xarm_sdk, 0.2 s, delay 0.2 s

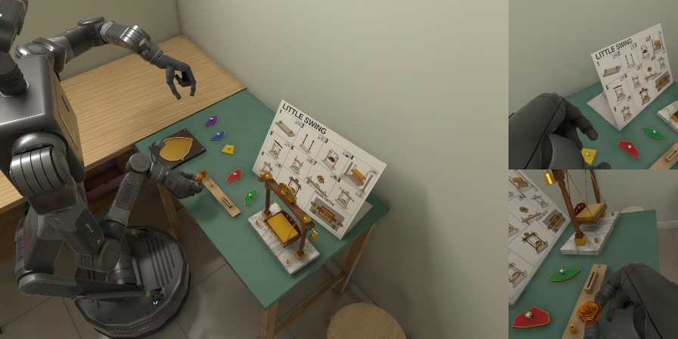R 385 -87 64, 74 20 -64, 26 -96 0, 0, tips 17 35 106, 19 56 108, 7 44 69, -10 41 62, -22 39 56. L 417 95 314, -1 -57 -82, -100 3 -1, 16, tips 15 -25 125, 15 -69 125, 6 -43 74, -10 -40 66, -22 -39 59. Base. Camera 257 -896 1110, 24 59 -77, 92 -38 0
right.set_servo_cartesian([384.8, -87.0, 63.6, 180.0, -50.2, 15.3])
right.set_gripper_position(2)
right.move_thumb(17.2, 34.7, 105.8)
right.move_index(18.6, 55.9, 108.0)
right.move_middle(6.6, 43.7, 69.4)
right.move_ring(-9.9, 40.9, 61.7)
right.move_little(-21.6, 39.5, 56.0)
left.set_servo_cartesian([417.2, 95.2, 314.2, -179.4, -34.6, -92.1])
left.set_gripper_position(146)
left.move_thumb(15.1, -24.7, 124.5)
left.move_index(15.0, -69.3, 125.4)
left.move_middle(6.5, -43.2, 74.2)
left.move_ring(-9.8, -40.3, 65.9)
left.move_little(-21.6, -39.1, 59.0)
base.move(0.0, 0.0, 0.0)

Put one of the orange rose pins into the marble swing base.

right.set_servo_cartesian([402.5, -127.1, 68.5, 179.4, -50.6, 8.7])
right.set_gripper_position(0)
right.move_thumb(17.6, 35.5, 105.2)
right.move_index(18.5, 54.0, 107.0)
right.move_middle(6.5, 43.8, 69.9)
right.move_ring(-9.9, 41.0, 61.4)
right.move_little(-21.3, 39.4, 56.3)
left.set_servo_cartesian([417.0, 95.1, 314.2, -179.5, -34.6, -92.1])
left.set_gripper_position(144)
left.move_thumb(15.0, -24.4, 124.5)
left.move_index(14.7, -69.6, 125.1)
left.move_middle(6.4, -43.3, 74.4)
left.move_little(-21.3, -39.0, 58.7)
base.move(0.1, -0.1, 0.0)
